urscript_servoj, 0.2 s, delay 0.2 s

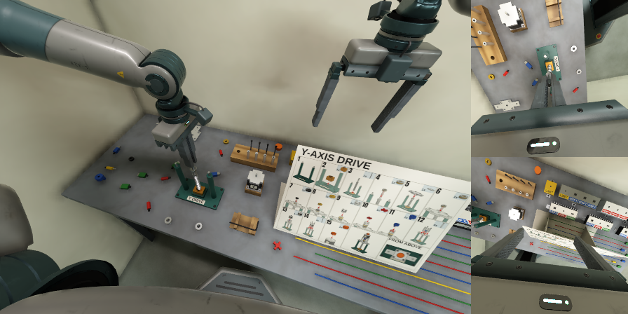R joints 110 43 -83 116 -68 102 -104, 498 -200 1129, 0 0 -100, 0 -100 0, 128. L joints 120 43 -116 134 -78 72 162, 436 194 986, 0 0 -100, -98 21 0, 9. Torso joints 678. Base. Head 9 50. Camera 132 12 1398, 63 10 -77, 15 -99 0
servoj([1.9149, 0.7559, -1.4498, 2.0209, -1.1842, 1.7738, -1.8206]) # right
rq_move(0) # right
servoj([2.0890, 0.7538, -2.0332, 2.3424, -1.3615, 1.2526, 2.8229]) # left
rq_move(237) # left
set_torso([0.678])
set_base([0.000, 0.000, 0.0000])
set_head([0.1513, 0.8721])

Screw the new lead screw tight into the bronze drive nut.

servoj([2.0780, 0.7539, -2.0269, 2.3420, -1.3687, 1.2576, 2.7267]) # left
rq_move(255) # left
set_head([0.1513, 0.8697])
